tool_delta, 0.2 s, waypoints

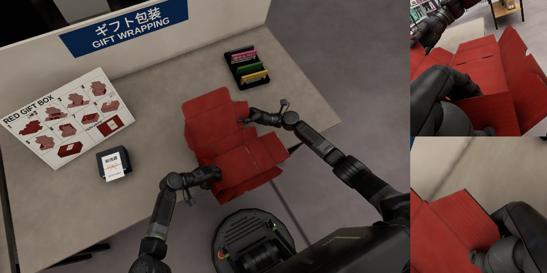R 163 938 479, -93 5 -36, -31 41 86, 0, tips 15 41 123, 22 56 124, 5 51 124, -12 48 120, -27 52 109. L 48 998 203, 42 90 -12, -73 26 -63, 40, tips 16 -21 124, 21 -74 125, 4 -78 125, -12 -83 121, -26 -83 109. Base. Camera 1818, 1 92 39, 100 -1 0

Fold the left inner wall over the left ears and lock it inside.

R499505502501500503500t492523488i499494498m500485491r500500500l500500500 L498500503501500499498t499498500i500500500m500501500r500500500l498501500 B500500500
